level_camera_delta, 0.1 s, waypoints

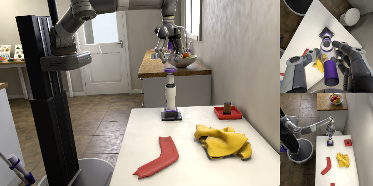R 141 167 1131, 0 100 0, 84 0 55, 51, tips 0 -33 175, 30 26 178, 0 41 178, -30 26 177. Camera 496, -2 29 96, 100 7 0

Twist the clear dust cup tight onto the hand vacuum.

R498527497500500500485t500524492i500490497m500478496r500488496
